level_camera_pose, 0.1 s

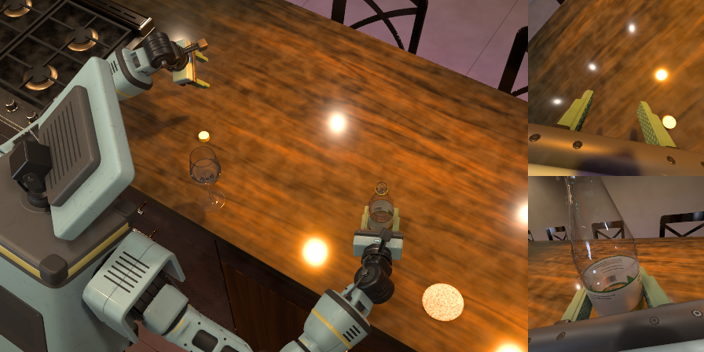R 192 1524 931, 18 16 97, 98 -7 -17, 59. L -258 1513 1400, 42 83 37, 5 39 -92, 66. Camera 2600, -5 82 57, 100 6 0
R548881483518516597598493483059 L435878600542583537505539408066

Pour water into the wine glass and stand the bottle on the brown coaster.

R557882474525516595597499475053
